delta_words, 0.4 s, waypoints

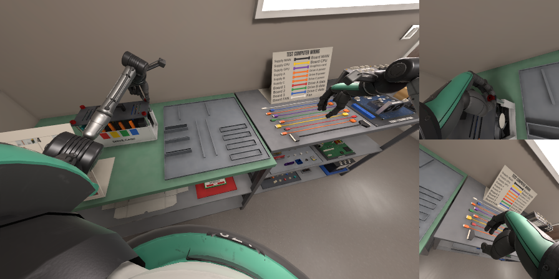R 433 335 418, 1 100 -1, 2 1 100, 28, tips 15 25 124, 24 68 125, 7 68 125, -10 40 66, -21 39 60. L -310 389 587, -2 100 0, 65 1 -76, 9, tips 16 -33 124, 24 -56 126, 6 -59 125, -9 -40 63, -21 -39 58. Base. Head 17 49. Camera 571, -1 77 64, 100 1 0

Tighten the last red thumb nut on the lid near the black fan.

R right 0 tipaway 0 close 1t500500500i500499500m500500500r500500500l500500500 L right 1 up 1 tipnear 1 cw 53 close 9t500488496i498507497m500506497r499500495l501499497 B500500500 E500499
